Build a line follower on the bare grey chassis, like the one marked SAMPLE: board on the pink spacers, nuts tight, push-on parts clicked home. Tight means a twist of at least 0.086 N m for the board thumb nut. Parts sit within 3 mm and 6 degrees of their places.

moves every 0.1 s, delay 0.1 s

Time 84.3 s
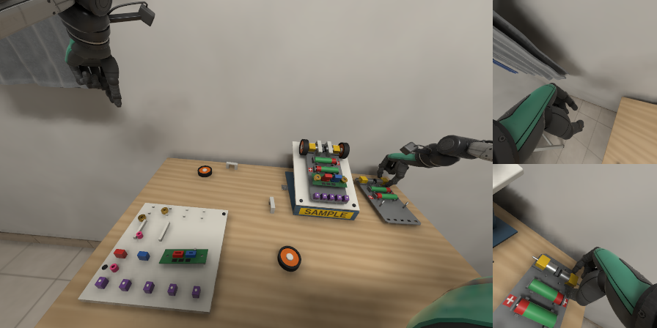C535 R629590374497600501503500600019t515523624i515570626m507543572r490540563l479539557e621519270 L420532367500600500574500432012t515472624i515434625m506456574r490460566l479461559e419515273 E480526

R480457506500493499500t500499501i500501500l501499502
R469459509500490500500r500500502
R462466512500487500500t500499500i500501500l500500501
R460474513500485500500t500499500i500501500e498513514
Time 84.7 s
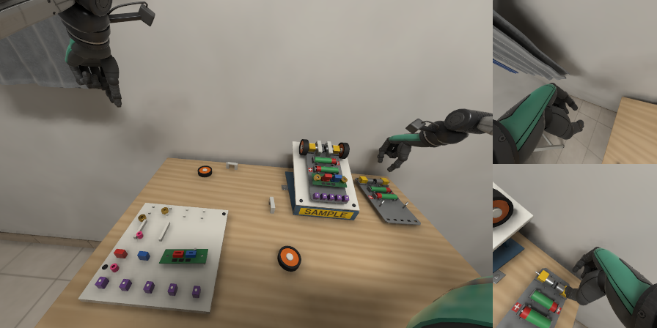C535 R622573377498600501495499600020t515522625i515572626m507543574r490541565l479539559e620517269 L420531367500600500574500432012t515472624i515434625m506456574r490460566l479461559e419515273 E480526

R463478512500486500500
R467482510500487500500t500498500i500502500e497540519
R472487507500489501500e493559525 Le500501500
R474489507500491501500
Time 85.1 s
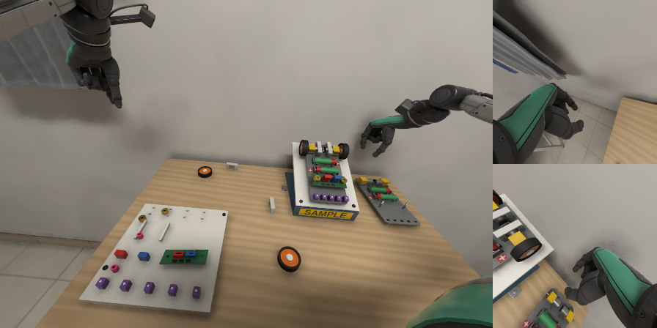C535 R608564381498600500477500597022t515521625i515572626m507543574r490541566l478539560e619527276 L420532367500600500574500432012t515472624i515434625m506456574r490460566l479461559e419515273 E480526

R472490507500491500500
R469490507500489499500t501499500i500501500
R459492507500486500500
R450494507501484500500t500498500i500502500
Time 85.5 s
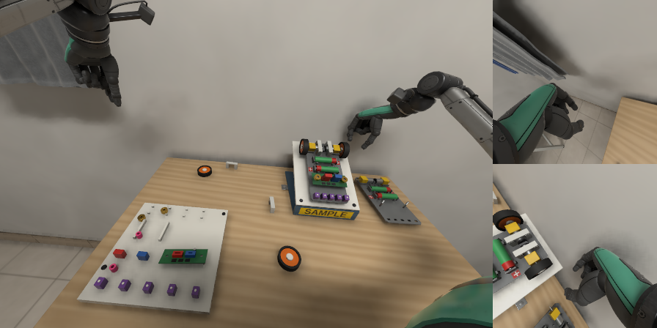C535 R596559384498600500463499593024t515520625i515574626m507543574r490541566l478539560e613543286 L420531367500600500574500432012t515472624i515434625m506456574r490460566l479461559e419515272 E480526

R446497507501484500500
R446501506501484500500t500498500
R444505505500485500500t504500500i500501500
R440508504500486501500t514509501i500501500
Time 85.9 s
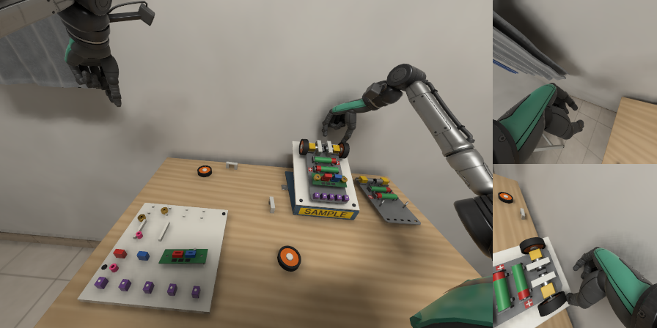C535 R574558387499600500441499580037t503508623i515576626m507543574r490541566l478539560e603549297 L420531367500600500574500432012t515472624i515434625m506456574r490460566l479461559e419515273 E480526

R434510504500486502500t523521503i500501500
R426512504500486502500t529508507i500499499
R438517506499487499500t508502501i500493499m500500498r500500498l500500499
R441520506499485501500t512513502i501481497m500500497r500500497l501500497
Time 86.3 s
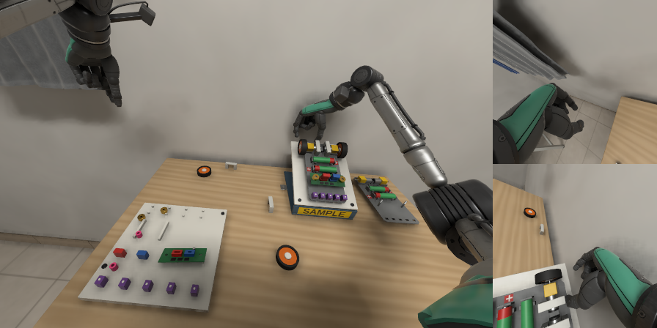C535 R552560389500600501425499566044t503501623i515577625m507543574r490541566l479539560e593552306 L420531367500600501574500433012t515472624i515434625m506456574r490460566l479461559e419515274 E480526

R436521506498484502500t518531505i502478496m500500497r500500497
R505504503499502498500t517531505i502485497 L493505505 B500500500
Rt515529505i500505501m499500500r500500501l500500501 L489508506
Rt504499500i498524504m500500502r500500502l500500502
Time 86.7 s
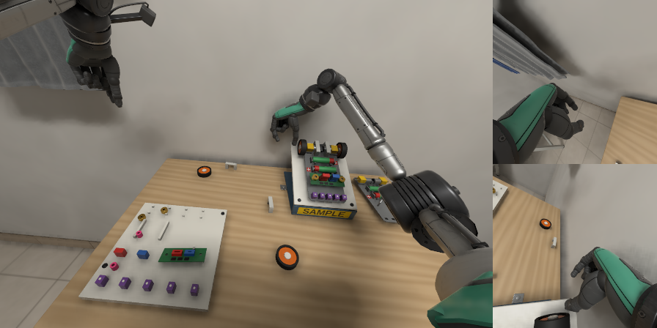C535 R533564390501600501415500552034t505501624i517557622m507543571r490541563l479539557e584553310 L420530367499600501574501432012t515472624i515434625m506456574r490460566l479461559e418516274 E480526

Rt502489500i498530503m500500502
R506502502t503488499i499522501m500500502r500500502l500500502
Rt504488499
Rt504487499i500503500
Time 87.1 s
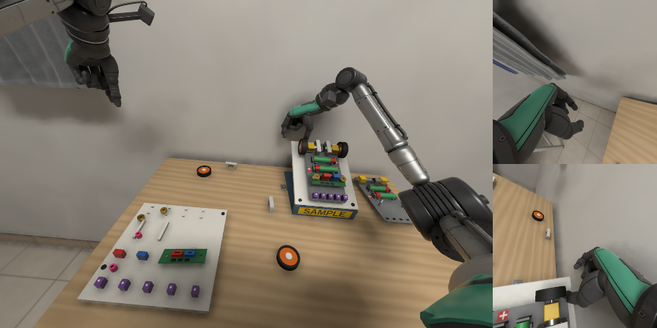C535 R545562389501600504419499559034t512515624i515584625m506543573r490541565l479539559e589553307 L420531367500600500574500432012t515472624i515434625m506456574r490460566l479461559e419515273 E480526

Rt505486500l500500501
Rt505490500i500499500
R503499501497501500500t504496501
R503493500t503503500i500493500r500500499l500500499
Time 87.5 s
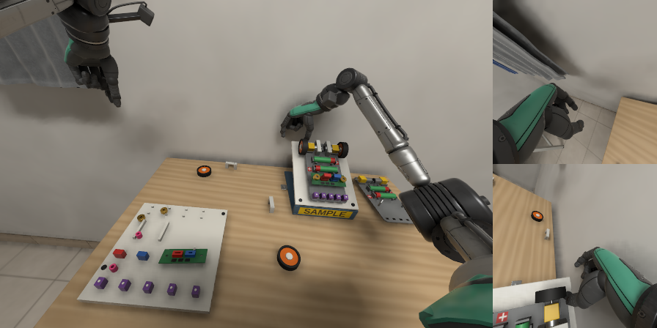C535 R545562390501600505420498559036t512514624i515587625m506543574r490541566l479539560e591553306 L420532367500600500574500432012t515472624i515434625m506456574r490460566l479461559e419515273 E480526

R503488500t504509500i501487500m500500497r500500497l500500497
R502486500t503515498i501482498
R501487498t501494501i500502500m500500501r500500501l500500501
R501488496
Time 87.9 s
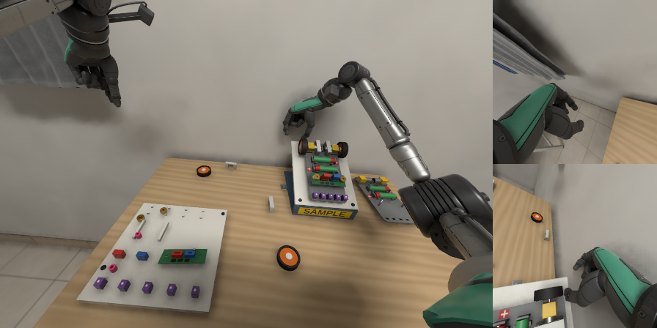C535 R545558389501600504420499560022t515522623i516574625m506543571r490540564l479539558e589551307 L420531367500600500574500432012t515472624i515434625m506456574r490460566l479461559e419515273 E480526

R501488495
R501488494
R495489494500498500500
R485490494501495500500
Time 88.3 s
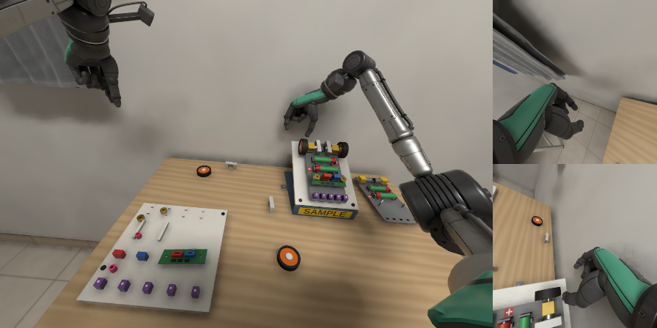C535 R545553387501600502420499560036t515512625i515581625m506543574r490540566l479539560e589550308 L420532367500600500574500432012t515472624i515434625m506456574r490460566l479461559e419515273 E480526

R472499494501493499500
R462513493501491499500
R455523493502489499500
R454526495503488499500
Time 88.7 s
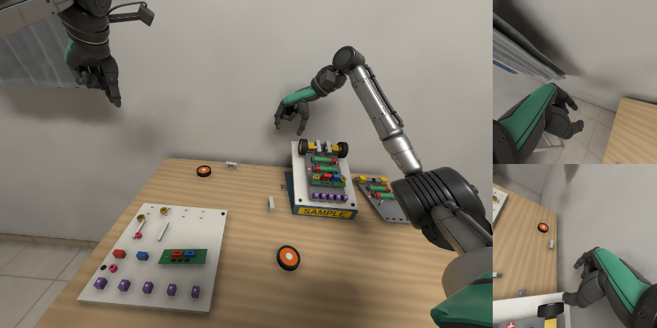C535 R535553385502600504415500552036t515511625i515582625m506543574r490541566l479539560e585551310 L420532367500600500574500432012t515472624i515434625m506456574r490460566l479461559e419515273 E480526

R455526498503488499500
R455526503502488499500
R455526507502487499500
R456526511503488500500
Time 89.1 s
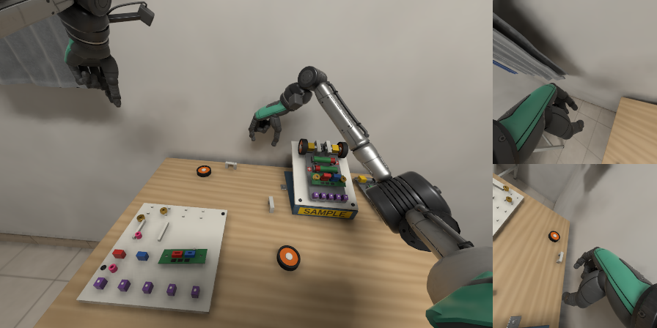C535 R516564384503600508407500536036t515511625i515582625m506543574r490541566l479539560e576555312 L420532367500600500574500432012t515472624i515434625m506456574r490460566l479461559e419515273 E480526

R459528514504488500500
R461531514504488500500
R470532511503491500500
R483531507
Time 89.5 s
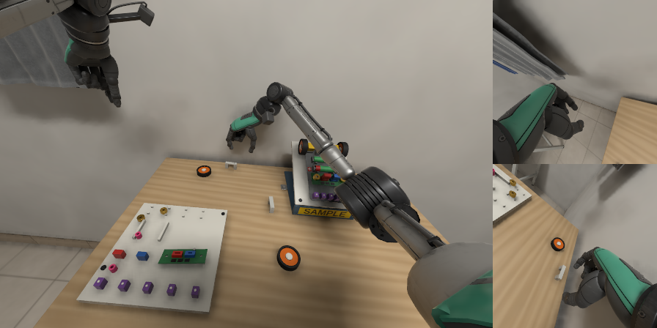C535 R500574389502599512402500521036t515511625i515582625m506543574r490541566l479539560e562556316 L420532367500600500574500432012t515472624i515434625m506456574r490460566l479461559e419515273 E480526

R494522503501499500500
R499510501
hold
hold
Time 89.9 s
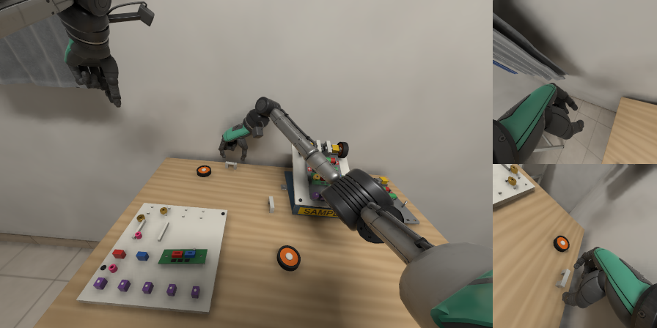C535 R493585392502599513401500515036t515511625i515582625m506543574r490541566l479539560e557558315 L420532367500600500574500432012t515472624i515434625m506456574r490460566l479461559e419515273 E480526

R499500499
R497504499501500500500
R494509498503499500500
R495511498
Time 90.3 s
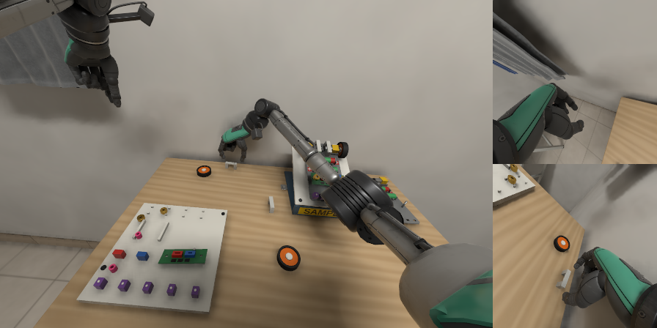C535 R492587392502599515401499515036t515511625i515582625m506543574r490541566l479539560e557559315 L420532367500600500574500432012t515472624i515434625m506456574r490460566l479461559e419515273 E480526

R498511499
R500510499
R500510499
R500506500
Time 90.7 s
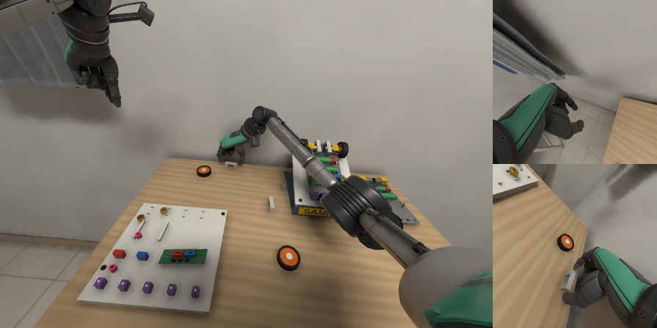C535 R491591391501599516401499514036t515511625i515582625m506543574r490541566l479539560e557561314 L420532367500600500574500432012t515472624i515434625m506456574r490460566l479461559e419515273 E480526

R500502500
hold
Rt500503500i500497500
Rt500506500i500495500
hold
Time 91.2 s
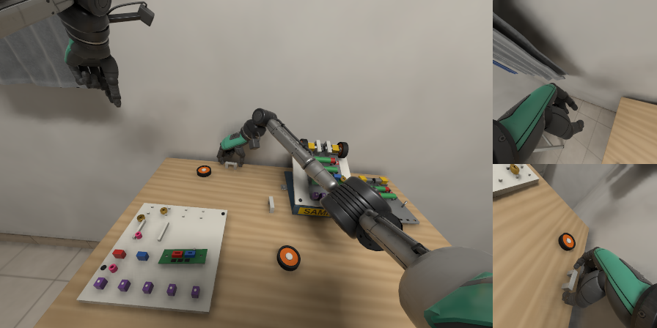C535 R491592391501599516401499514035t515512625i515580625m506543574r490541566l479539560e557562314 L420532367500600500574500432012t515472624i515434625m506456574r490460566l479461559e419515273 E480526

Ri500495500
Rt500504500i500495500
Rt500504500i500495500
Rt500505500i500495500
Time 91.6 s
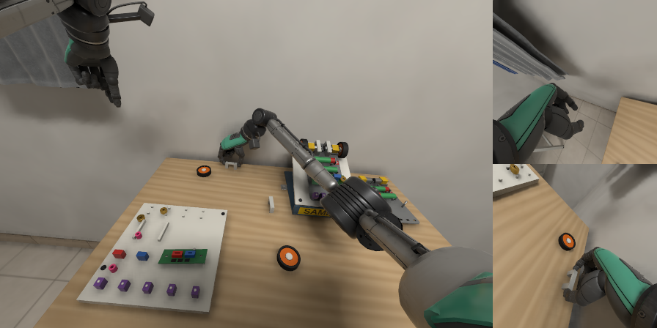C535 R491592391501599516401499514026t515518625i515574626m506543574r490541566l479539560e557562314 L420532367500600500574500432012t515472624i515434625m506456574r490460566l479461559e419515273 E480526

Rt500509498i501490498m500500499r500500499l500500499
Rt501520495i502480495m500500497r500500497l500500497
Rt502529491i503472491l501500497
Rm500500497r500500497
Rt502529492i504471491m500500497r500500497l501501497
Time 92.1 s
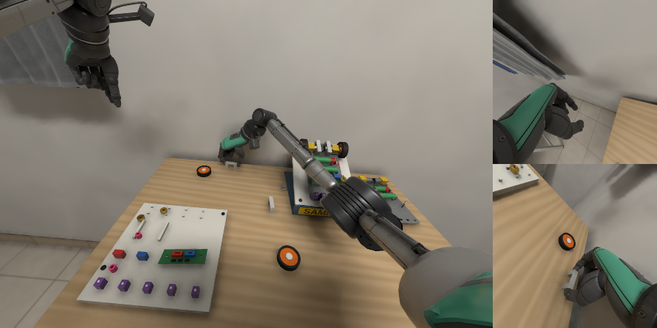C535 R491592391501599516401499514023t515520624i514573625m506543571r490540564l479539557e557562314 L420532367500600500574500432012t515472624i515434625m506456574r490460566l479461559e419515273 E480526

Rm500500497
Rm500500497r500500497
Rm500500497r500500497l500500498
R500497500
R500485499m500500497r500501497l500500498
